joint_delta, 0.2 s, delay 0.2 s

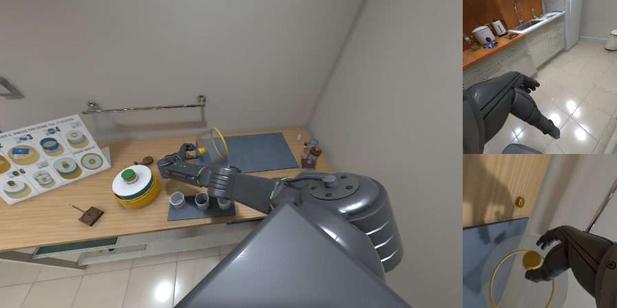R joints 47 1 -46 35 -39 -79 29, 639 -256 108, -13 -90 -42, 99 -14 0, 52, tips 12 7 105, 20 72 105, 6 72 105, -8 34 55, -18 33 50. L joints -40 142 10 140 -99 76 34, 340 362 265, 36 20 -91, 59 -81 5, 81, tips 13 10 103, 18 -89 104, 3 -90 105, -11 -90 102, -24 -88 86. Torso joints 854. Base. Head -40 49. Camera 114 -49 702, 50 -43 -75, -64 -77 0

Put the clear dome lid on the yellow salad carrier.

R487519502514500510502490t500505500i500496500m500495500r500500500l501500499 Lt500500500 B500500500
